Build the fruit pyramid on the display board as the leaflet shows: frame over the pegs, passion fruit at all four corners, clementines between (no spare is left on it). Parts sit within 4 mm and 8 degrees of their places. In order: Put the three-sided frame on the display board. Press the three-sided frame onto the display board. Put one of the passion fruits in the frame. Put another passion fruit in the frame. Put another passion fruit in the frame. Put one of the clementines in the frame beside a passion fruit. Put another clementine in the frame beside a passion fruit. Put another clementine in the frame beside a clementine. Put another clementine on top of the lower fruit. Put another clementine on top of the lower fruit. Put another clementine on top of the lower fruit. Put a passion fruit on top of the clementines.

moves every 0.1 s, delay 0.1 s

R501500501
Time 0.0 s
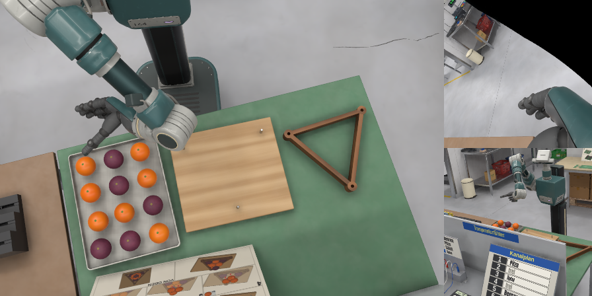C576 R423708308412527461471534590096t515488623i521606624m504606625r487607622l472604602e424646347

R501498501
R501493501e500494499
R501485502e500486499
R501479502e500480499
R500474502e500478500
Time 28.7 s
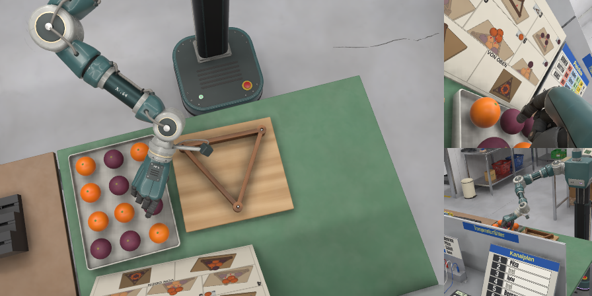C576 R452759275474590465480460411039t515510624i515584626m506543575r490540566l479539560e409698364

R499524501
R500519501
R500511502
hold
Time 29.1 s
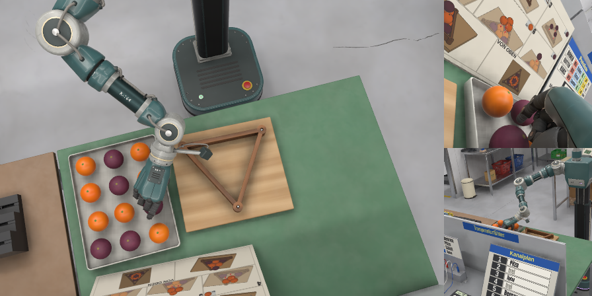C576 R452767275474590465480460411039t515510624i515584626m506543575r490540566l479539560e410702364

hold
Rt500503500i500498500
Rt500508500i500492500
Rt500512500i500488500
Rt500511500i500488500
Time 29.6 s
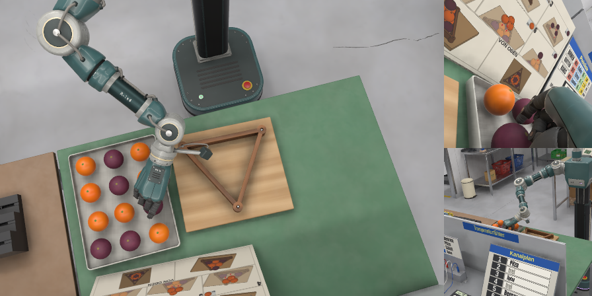C576 R452767275474590465480460411031t515515624i515579626m506543575r490540566l479539560e410702364

Rt499500500i500498500m500500499
Rt500504499i501494499m500500498r500500498l500500498
Rt501509498i502490498m500500497r500500497
Rt501511498i501490498m500500497r500500497l500500497
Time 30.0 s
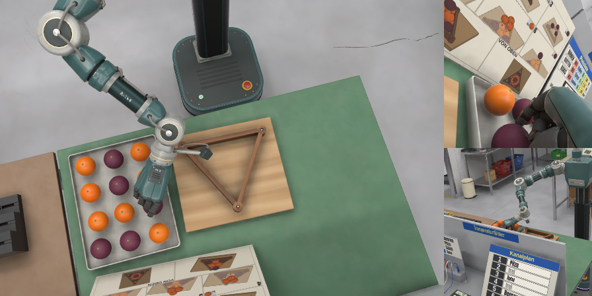C576 R452767275474590465480460411030t515515624i515577626m506543573r490540565l479539558e410702364

Rt501513498i501488498m500500497r500500497
Rm500500497r500500497l501501498
Rm500500497r500500497l501501498
Rm500500497r500500497l500501498
hold
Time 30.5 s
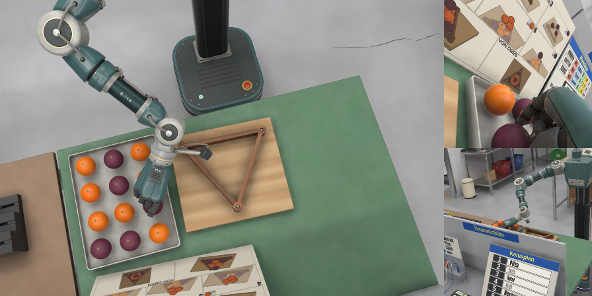C576 R452767275474590465480460411028t515517624i515576625m506543567r490540559l479541554e410702364

Rm500500497r500501497l500500498
R501498501
R501489501m500500497l500501498
R502477502
R509463504m500501498r499501499l500501499e496484497
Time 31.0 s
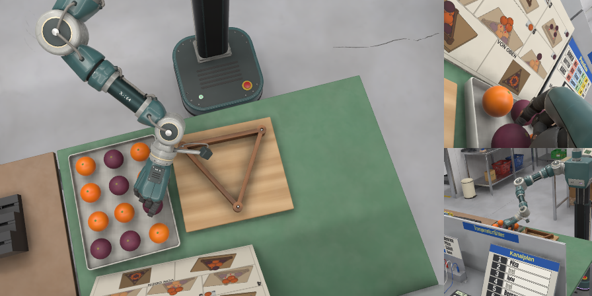C576 R452763275474590465480460411026t515518624i516574625m506543564r490541557l478542552e409701364

R519457507500499500500e499483495
R532463510500494500500t501511498i501489498m500501499r500501499l500500499e502487494
R540476514500488500500e503494496
R543487515500483500500e503497497
